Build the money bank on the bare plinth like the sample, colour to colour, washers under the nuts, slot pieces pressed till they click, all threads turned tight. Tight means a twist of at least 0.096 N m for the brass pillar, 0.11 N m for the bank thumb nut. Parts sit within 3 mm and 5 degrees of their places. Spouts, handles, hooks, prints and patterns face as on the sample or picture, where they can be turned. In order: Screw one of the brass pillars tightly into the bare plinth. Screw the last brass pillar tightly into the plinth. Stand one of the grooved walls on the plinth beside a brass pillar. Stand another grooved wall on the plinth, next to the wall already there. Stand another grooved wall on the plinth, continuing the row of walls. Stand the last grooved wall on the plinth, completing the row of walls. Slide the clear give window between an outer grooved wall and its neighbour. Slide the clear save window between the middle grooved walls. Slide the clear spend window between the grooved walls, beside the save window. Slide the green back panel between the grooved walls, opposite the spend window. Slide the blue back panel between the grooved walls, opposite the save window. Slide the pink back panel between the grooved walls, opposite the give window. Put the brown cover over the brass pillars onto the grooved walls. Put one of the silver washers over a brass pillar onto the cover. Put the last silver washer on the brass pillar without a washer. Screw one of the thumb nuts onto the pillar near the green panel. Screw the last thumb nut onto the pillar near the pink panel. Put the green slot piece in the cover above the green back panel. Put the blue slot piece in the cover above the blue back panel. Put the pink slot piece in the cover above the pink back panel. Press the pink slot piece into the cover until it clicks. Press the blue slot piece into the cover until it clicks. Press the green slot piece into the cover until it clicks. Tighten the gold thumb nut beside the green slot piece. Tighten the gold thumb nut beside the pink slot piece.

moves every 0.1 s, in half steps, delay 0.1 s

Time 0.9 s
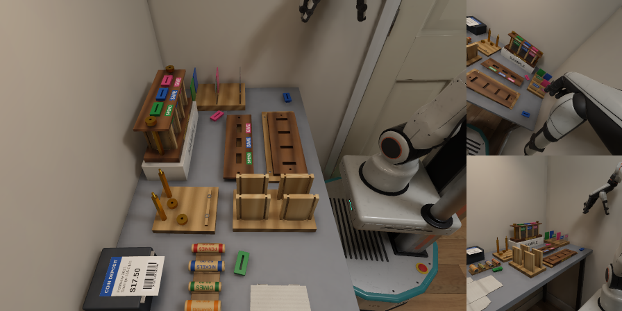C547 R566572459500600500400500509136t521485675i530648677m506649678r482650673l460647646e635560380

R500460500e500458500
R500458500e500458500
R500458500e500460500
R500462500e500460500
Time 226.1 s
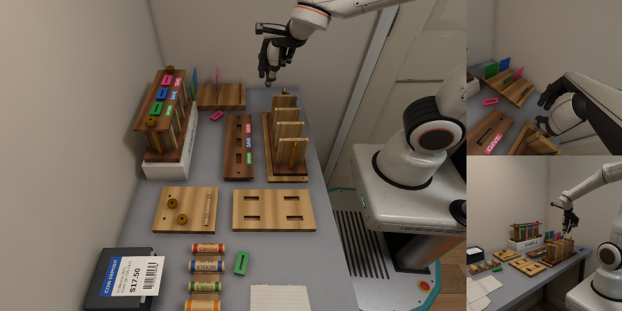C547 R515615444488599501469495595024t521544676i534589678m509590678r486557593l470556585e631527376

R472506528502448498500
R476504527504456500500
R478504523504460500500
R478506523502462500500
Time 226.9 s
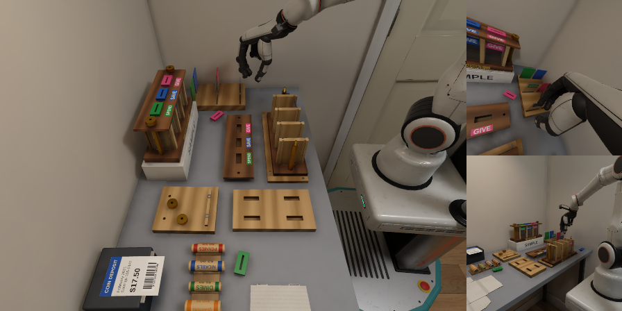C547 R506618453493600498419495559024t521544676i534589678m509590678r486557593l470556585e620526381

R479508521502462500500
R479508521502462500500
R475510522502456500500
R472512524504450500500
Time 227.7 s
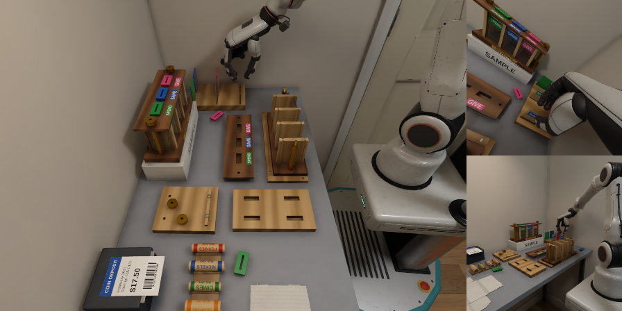C547 R496624462496600500400496501024t521544676i534589678m509590678r486557593l470556585e603529398

R502500500
hold
hold
hold
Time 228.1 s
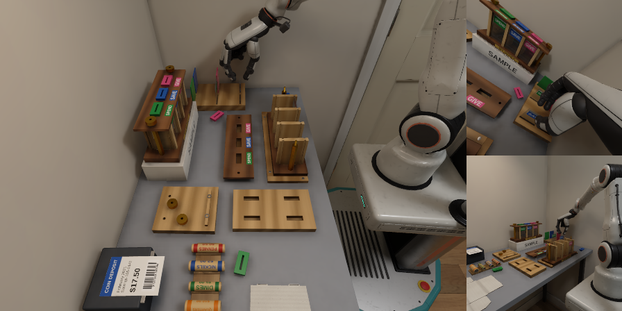C547 R496624462495600500400495501024t521544676i534589678m509590678r486557593l470556585e603529398

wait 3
R500508498t500505500i500495500m500494500
R500518498
R502526498i499495500m500494500
R502528498t500504500i499495500m500494500
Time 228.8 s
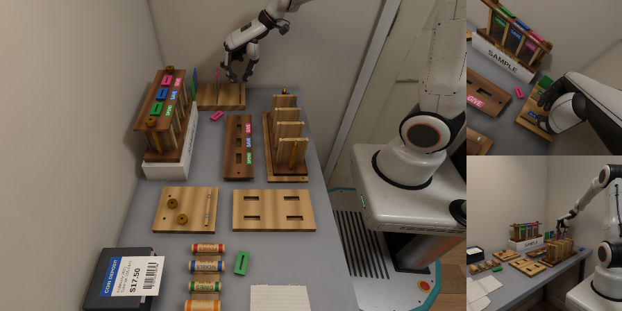C547 R496628462495600499400495501014t522548676i534584678m509584678r486557593l470556585e602530399

R502524500t500504500i500495500m500494500
R502516500t500504500i500495500m500494500
R502508500t500504500i500495500m500494500
Rt500504500i500495500
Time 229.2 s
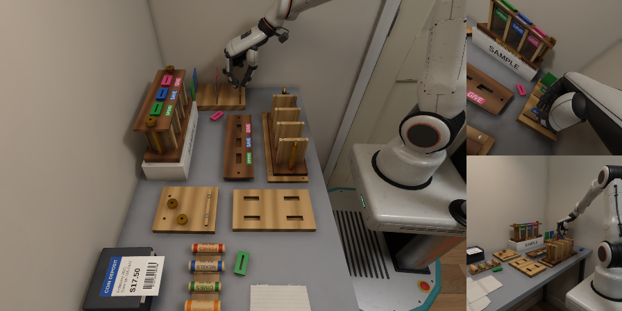C547 R496632462495600499400495501003t522553677i534578678m509576679r486557593l470556585e601530400

Rt499500500i500499500m499498499
Rt500509497i499497498m499495497r499501498l500500498
Rt502518493i498493496m499491495r500500496l500500496
R500496498t503524491i498490496m499488494r500500496l501500496
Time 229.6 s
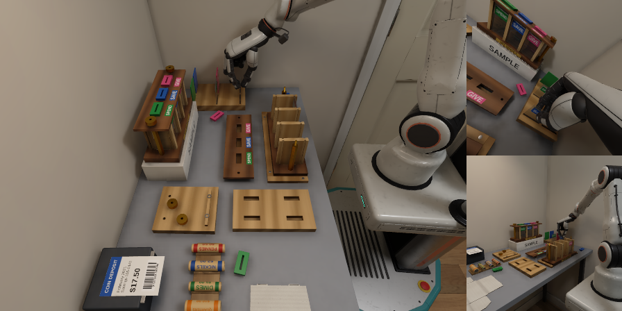C547 R496632462495600500400495501000t521554676i533576677m509575678r486557592l470556584e601530400

R500488498i498490496r500500496l501501496
R502480498m499488494r500500496l501501496
R502468500r500501496
R502458500r500501496l500501497
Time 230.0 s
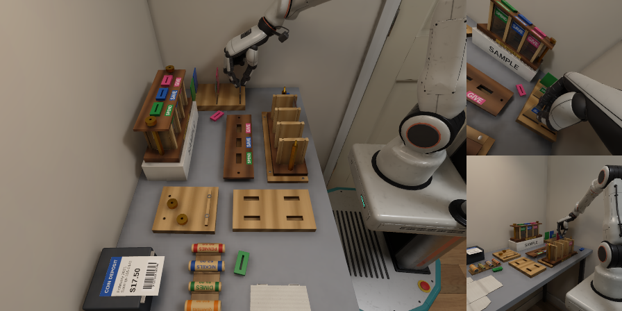C547 R496628462495600500400495501000t522555676i533575677m509575678r486557586l470557578e602530399

R502460498r499501496l500501497
R502470498
R500484498r499501497l500501497
hold
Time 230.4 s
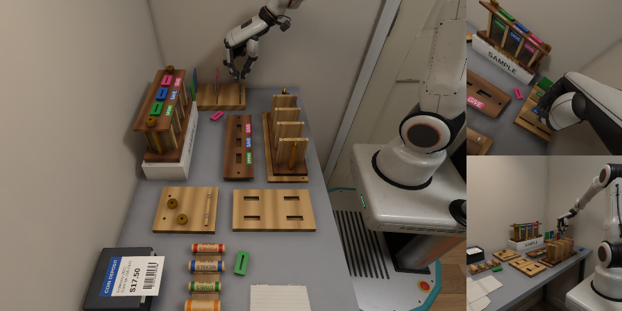C547 R496622462495600500400495501000t522555676i533575677m509575678r486558582l469558575e603529397

hold
Rr500502499l500501499
Rr500502499l501498502
hold
hold
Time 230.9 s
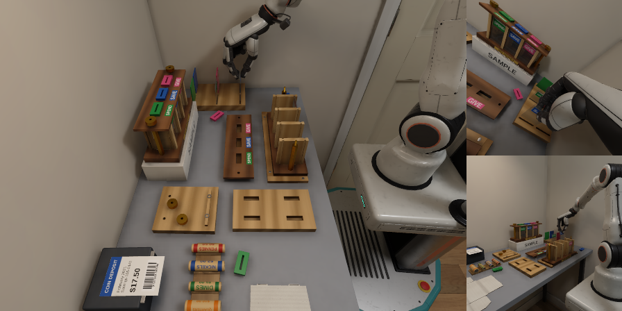C547 R496622462495600500400495501000t522555676i533575677m509575678r486560580l469557575e603529397

Rl502498502
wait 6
R502490500
R502480500
hold
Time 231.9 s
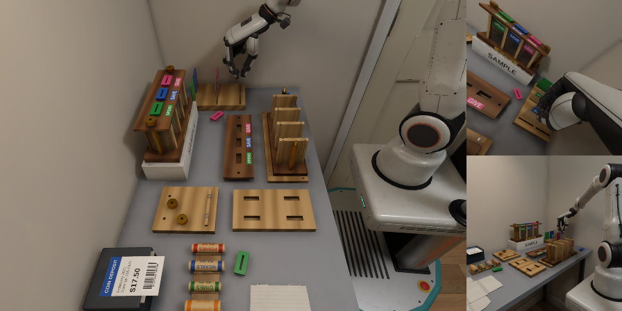C547 R496620462495600500400495501000t522555676i533575677m509575678r486560581l470555576e604529397

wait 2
R500498498
hold
B499500500
R498498498 B498499500
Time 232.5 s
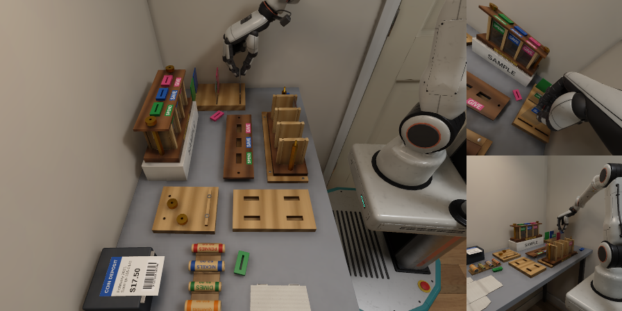C547 R495619462495600500400495501000t522555676i533575677m509575678r486560581l470555576e604529397

R496498498 B497498500
R494498498 B496498500
R492498495 B495498500
R490498493 B494497500
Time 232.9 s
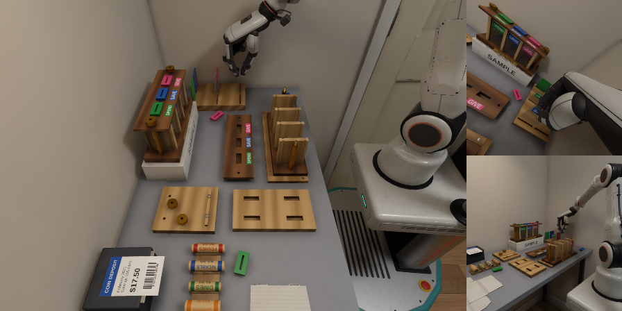C547 R496619462495600500400495501000t522555676i533575677m509575678r486560581l470555576e605529398

R486498495 B493497500
R484498495 B492496500
R485498491 B491496500
R483498491 B491495500
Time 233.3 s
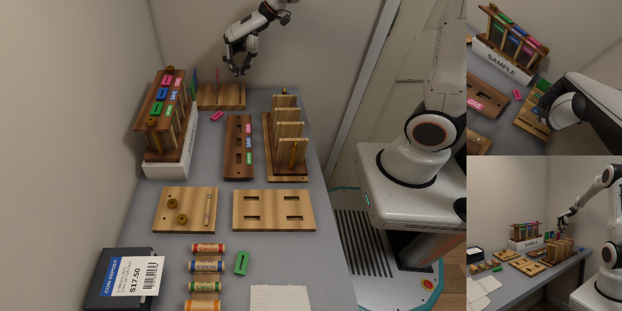C547 R496619462496600500400496501000t522555676i533575677m509575678r486560581l470555576e607530400

R481498491 B490495499
R479498491 B489494499
R479498491 B487494500
R477498490 B487494500
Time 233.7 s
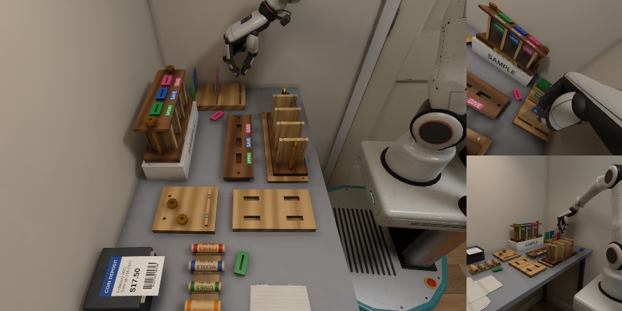C547 R496619462496600500400496501000t522555676i533575677m509575678r486560581l470555576e609531403

R475498490 B487494500
R473496488 B486493500
R473498488 B485493500
R475496488 B486493500
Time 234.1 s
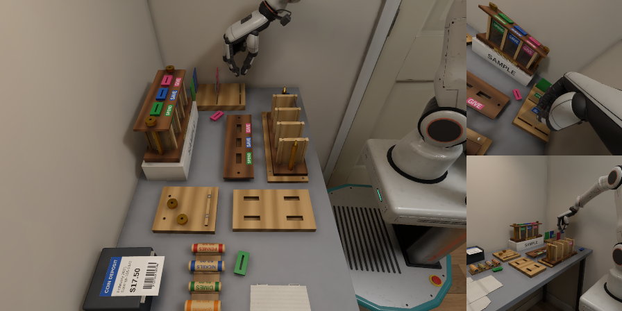C547 R496620462496600500400496501000t522555676i533575677m509575678r486560581l470555576e613532406

R473496486 B486493500
R473498488 B485493500
R473498490 B485493499
R473498488 B485492499
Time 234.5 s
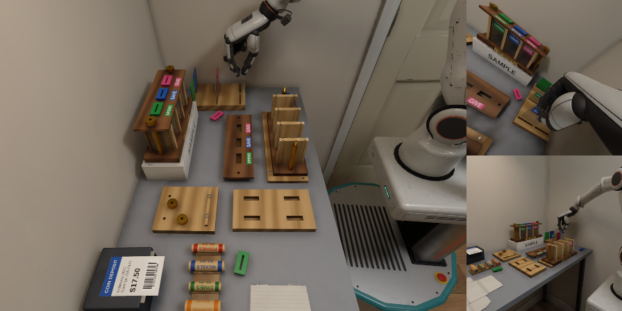C547 R497619462496600500400496501000t522555676i533575677m509575678r486560581l470555576e616533409

R471498488 B485492500
R473498488 B485493500
R473496488 B486493500
R475498488 B486493500
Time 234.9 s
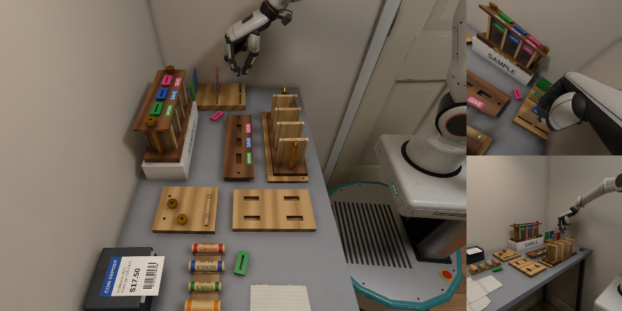C547 R497619462496600500400496501000t522555676i533575677m509575678r486560581l470555576e619535413

R475498490 B486493500
R475498488 B486494500
R477498490 B487494500
R479498491 B488494499
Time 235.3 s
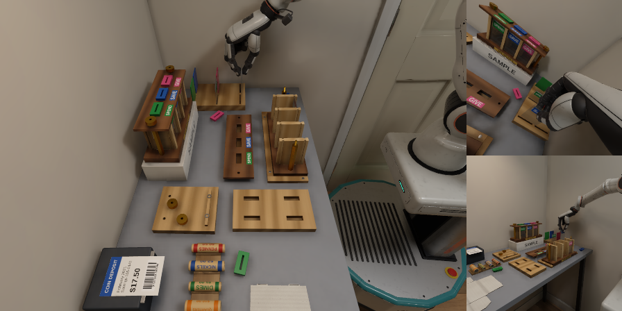C547 R497620462496600500400496501000t522555676i533575677m509575678r486560581l470555576e621536416

R481496491 B489494499
R483496491 B490495500
R482498493 B490496500
R484498493 B491496500
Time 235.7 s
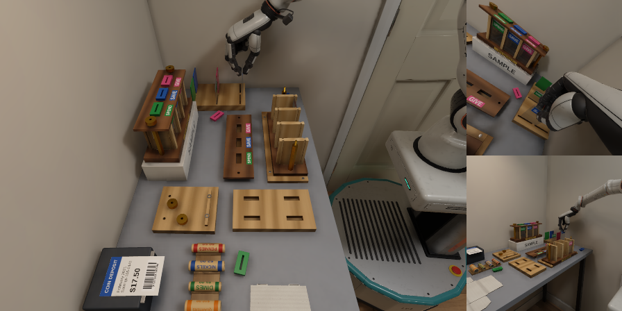C547 R497619463496600500400496501000t522555676i533575677m509575678r486560581l470555576e623538418

R488498493 B492496500
R488496493 B493496500
R490498495 B494497500
R492496495 B496498500
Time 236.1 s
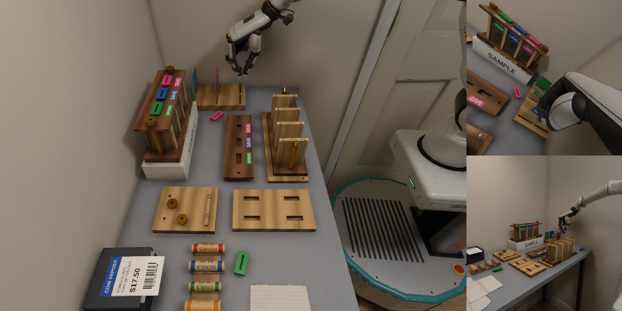C547 R498619463496600500400496501000t522555676i533575677m509575678r486560581l470555576e625539420

R494498496 B497498500
R496498498 B497499500
R500498500
hold
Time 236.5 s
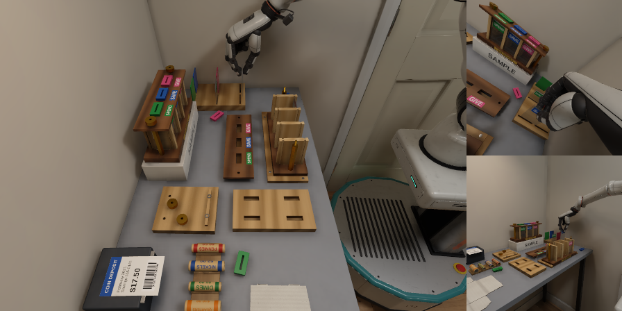C547 R498619463495600500400495502000t522555676i533575677m509575678r486560581l470555576e625540420

hold
hold
hold
R504474494
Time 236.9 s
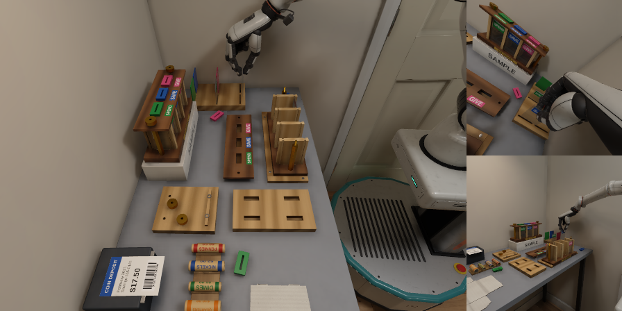C547 R498619463495600500400495501000t522555676i533575677m509575678r486560581l470555576e625539420

R511450487498498498500
R526432468496498498500
R541432449494498496500
R553440429494498496500
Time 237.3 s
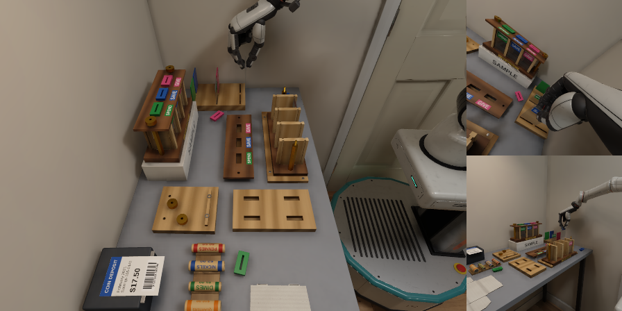C547 R504605454497600497400497500000t522555676i533575677m509575678r486560581l470555576e631536416

R559456420494496496500
R562470416492496493500
R564474414492496493500
R564478414494496494500
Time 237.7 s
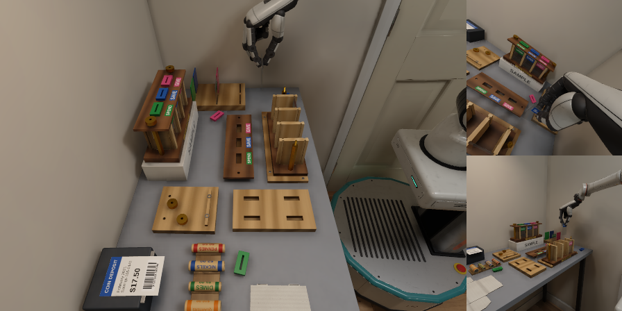C547 R516599438500600493400499498000t522555676i533575677m509575678r486560581l470555576e645529407

R566478414494498494500
R566478412492498493500
R564480416492496493500
R564488416492496493500
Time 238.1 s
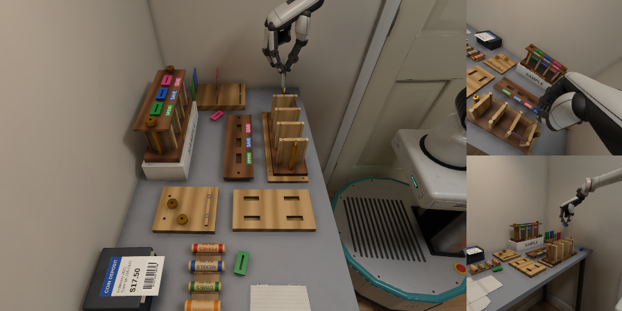C547 R531595419503599490400502497000t522555676i533575677m509574678r486560581l470555576e661526400

R559500422492496493500
R542518445494496494500
R522530471
R509524489
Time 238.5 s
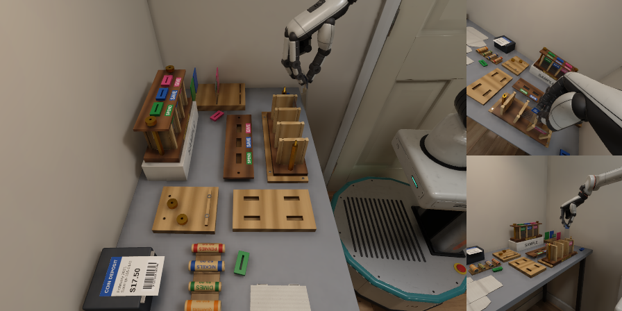C547 R540597407506599487400505495000t522555676i533575677m509574678r486560581l470555576e670526397

hold
hold
hold
hold
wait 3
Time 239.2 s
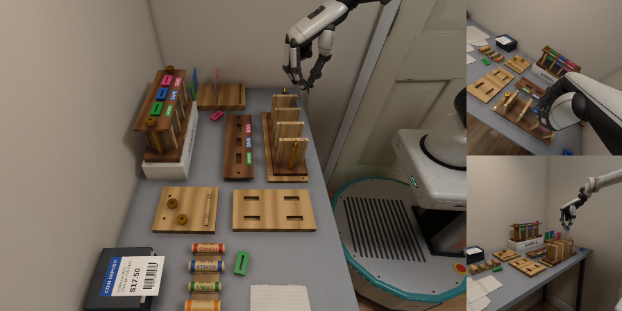C547 R540599407507599486400506494000t522555676i533575677m509574678r486560581l470555576e670526397

R502502500502502504500
R502504498503504508500
R502506496505504510500
R500506496507504512500
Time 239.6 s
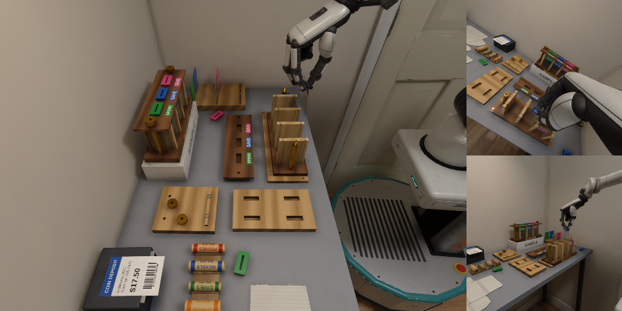C547 R540600406501599489400501497000t522555676i533575677m509574678r486560581l470555576e673526396

R500506498507504510500
R502504500503504508500
R502502500
hold
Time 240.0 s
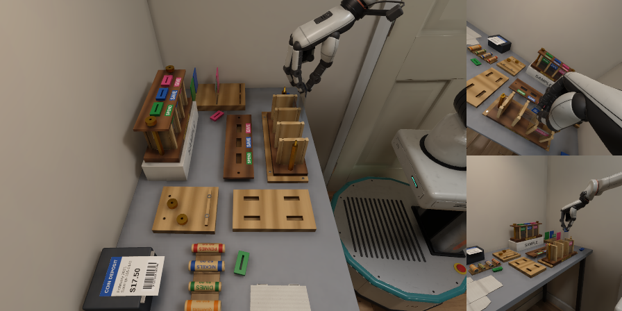C547 R540601406495600492400495499000t522555676i533575677m509574678r486560581l470555576e677526395

R500498500
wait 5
R500498502
hold
hold
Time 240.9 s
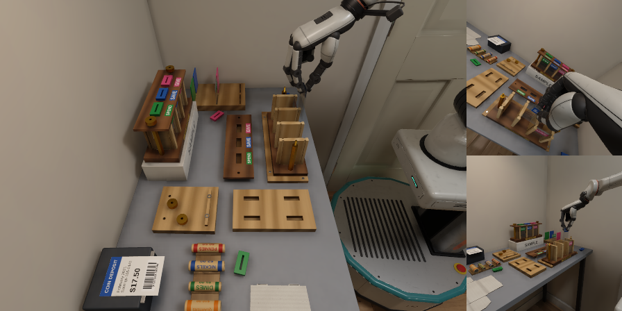C547 R540601406495600492400495499000t522555676i533575677m509574678r486560581l470555576e677526395

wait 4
R502504502
R500508502
R500510500
R502508500
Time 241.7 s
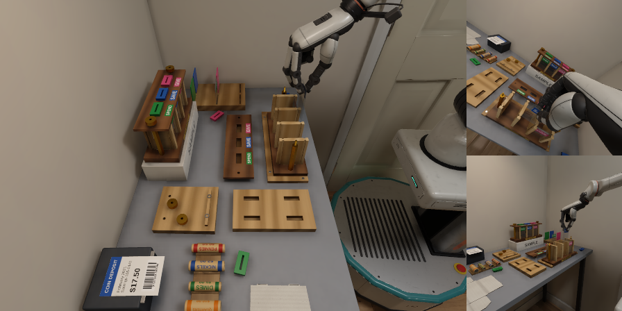C547 R539602406495600492400495499000t522555676i533575677m509574678r486560581l470555576e676526395

R502506502
R502502504
R502500504
R502500504
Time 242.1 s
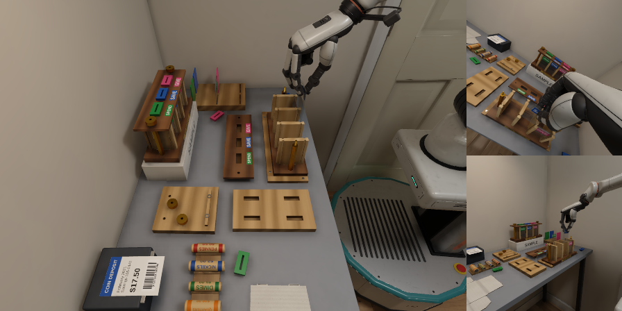C547 R540603407495600492400495499000t522555676i533575677m509575678r486560581l470555576e676526395

R500502504
R500506502502500500500
R502506500
R502506500
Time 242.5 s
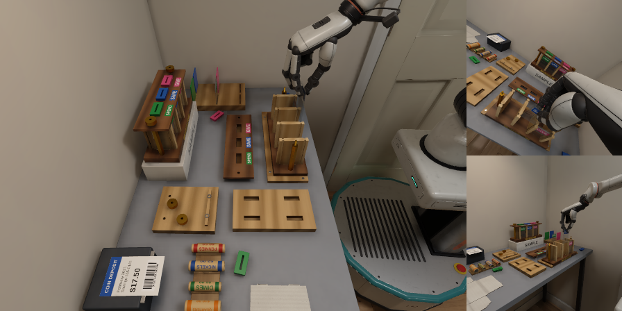C547 R540605407495600492400495499000t522555676i533575677m509575678r486560581l470555576e676526395

hold
R500500500
hold
hold
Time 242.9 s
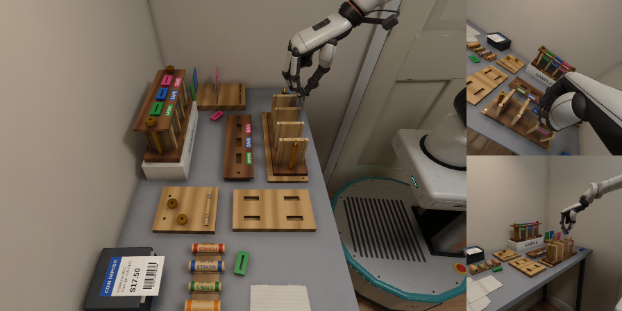C547 R539605407495600492400495499000t522555676i533575677m509574678r486560581l470555576e676526395

hold
R502502494508500501500
R503508486514500501500
R503516486514500501500
R503524492512500501500
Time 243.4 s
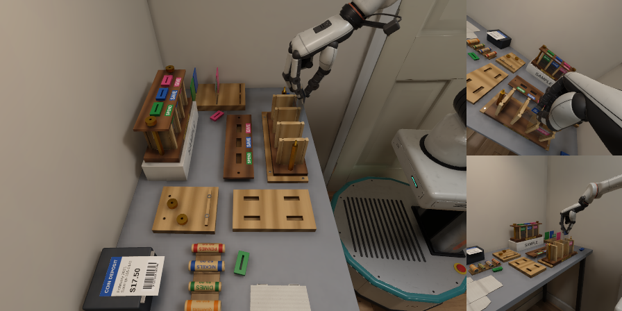C547 R540606405495600499400495499000t522555676i533575677m509574678r486560581l470555576e677527396

R500538496
R500554500
R500560500
R502556500
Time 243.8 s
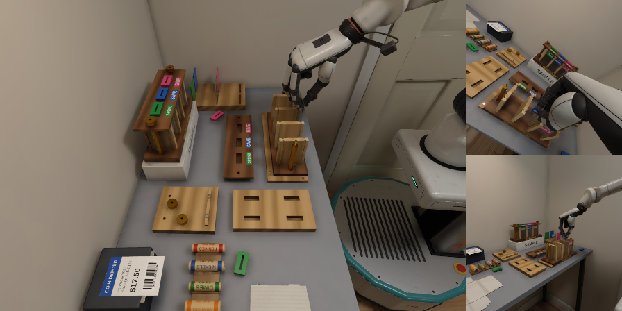C547 R540616405495600503400495498000t522555676i533575677m509575678r486560581l470555576e675526396

R502548500
R502538502
R502524502
R502516502
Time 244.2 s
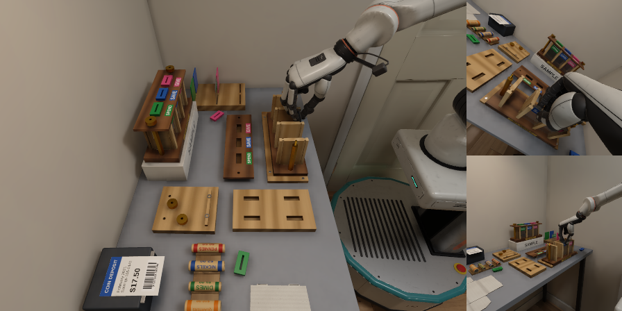C547 R540626405495600503400495498000t522555676i533575677m509574678r486560581l470555576e672526397

R502508500
hold
hold
hold
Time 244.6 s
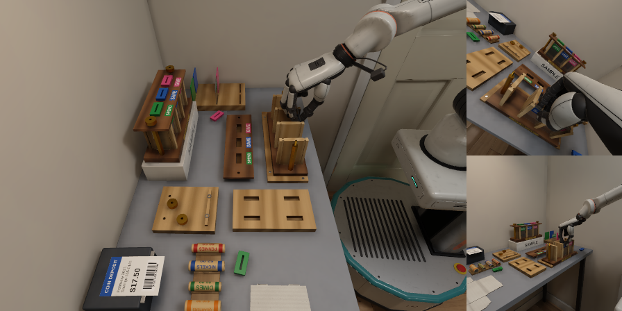C547 R540628405494600503400494498000t522554676i534576677m509575678r486560580l469554576e672526397

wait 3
Rt501511496i499495498m499494497l500499501
R500498500t500499500i500499500m500499500l500500501
Ri500501500m500501500l500501500
Rt500499500i500502500m500502500l501501500
Rt500499500i500502500m500502500l501500500
R502494502t500498500i500503500m500503500
R502476502t500491500i500509500m500511499r500499502l501500502
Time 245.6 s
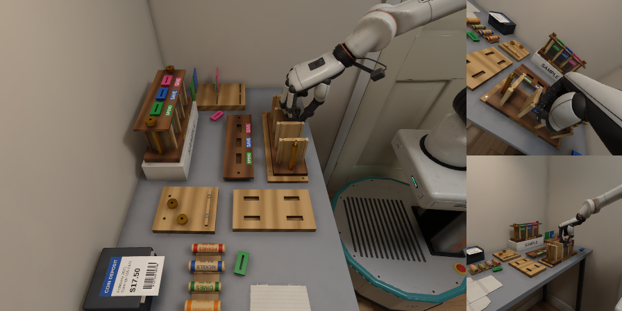C547 R540627405495600503400495498006t522551676i534579677m509579678r486560580l469555576e672526397

R500456502i500510500m500512499r500497509
R487446513r500498508l500501505
R470446528i500504501r500499504l501500505
R447466547r500500503l501500505
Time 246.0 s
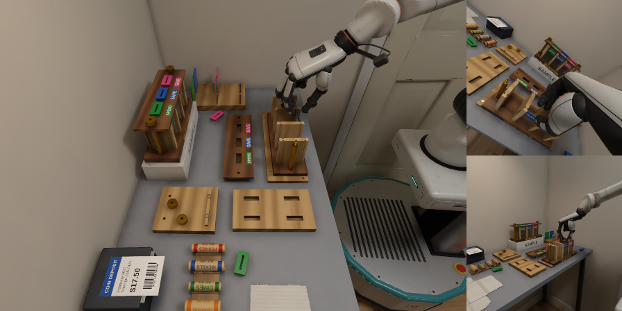C547 R537617408494600503400494498023t522544676i534588678m509589677r486558588l469555581e672526397

R430486562498500500500r500500503
R423502569m500500501r500500503l500500502
R425506569500502500500r500500503
R423508569
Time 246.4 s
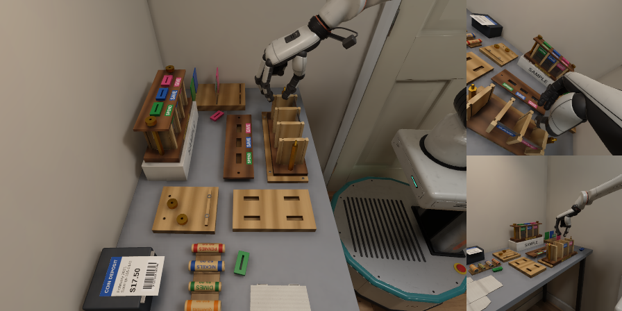C547 R520616422496600502400496499024t522544676i534589678m509590678r486557592l469555584e654527401

R424508567500502502500
R425508569r500500501
R425508569500502504500
R425506569
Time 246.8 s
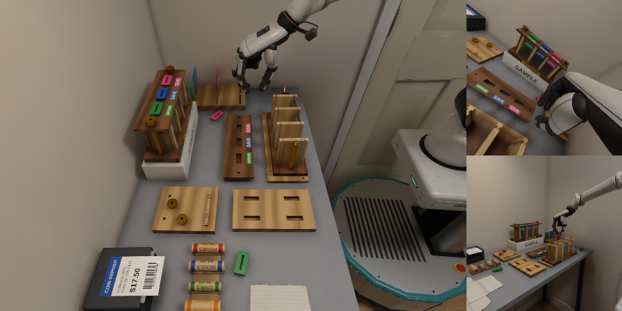C547 R503618436496600501400496499024t522543676i534589678m509590678r486557594l469555584e635533409

R423506569
R424506567500502502500
R426508567
R425510569
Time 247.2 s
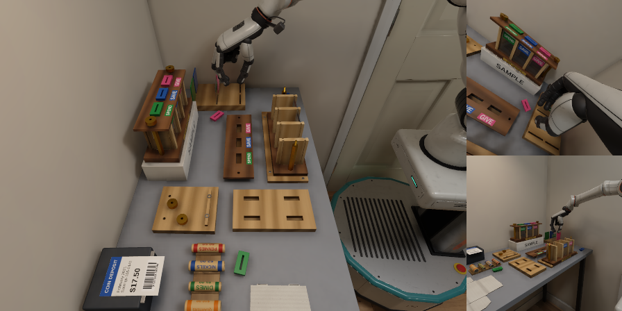C547 R486620451497600500400497500024t522543676i534589678m509590678r486557594l469555584e617544418

R430512564
R447516549
R466518528500502504500
R485510511
